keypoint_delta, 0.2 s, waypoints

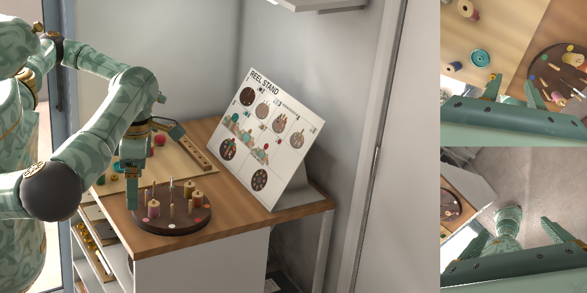R -131 720 1154, 0 100 0, 5 0 -100, 110. L -179 960 1746, 1 100 0, 61 -1 -79, 48. Base. Camera 1086, 2 47 88, 100 -5 0

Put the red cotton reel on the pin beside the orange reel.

R500500500500500500500500500 L502510549501500502501499502 B500500501
